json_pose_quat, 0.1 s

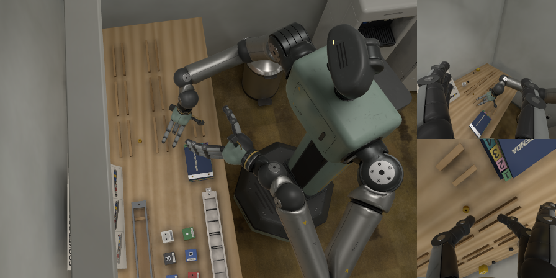R 441 -369 84, 25 -4 -97, 74 65 16, 41, tips 0 -31 145, 23 98 133, 0 28 146, -23 101 130. L 424 -108 622, 31 -92 -24, -94 -33 4, 126, tips 0 76 145, 23 -74 147, 0 -74 147, -23 -74 147. Base. Camera 626 278 1758, -15 -30 -94, -88 47 -1
{"right": {"position": [0.441, -0.369, 0.084], "rotation": [0.124, 0.419, 0.899, 0.033], "gripper": 0.041, "thumb": [0.000, -0.031, 0.145], "index": [0.023, 0.098, 0.133], "middle": [0.000, 0.028, 0.146], "ring": [-0.023, 0.101, 0.130]}, "left": {"position": [0.424, -0.108, 0.622], "rotation": [0.370, 0.650, -0.445, 0.493], "gripper": 0.126, "thumb": [0.000, 0.076, 0.145], "index": [0.023, -0.074, 0.147], "middle": [0.000, -0.074, 0.147], "ring": [-0.023, -0.074, 0.147]}, "base": [0.000, 0.000, 0.000]}

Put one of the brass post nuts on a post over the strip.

{"right": {"position": [0.436, -0.376, 0.082], "rotation": [0.104, 0.408, 0.906, 0.033], "gripper": 0.038, "thumb": [0.000, -0.029, 0.145], "index": [0.023, 0.102, 0.129], "middle": [0.000, 0.027, 0.147], "ring": [-0.023, 0.102, 0.129]}, "left": {"position": [0.423, -0.109, 0.622]}}
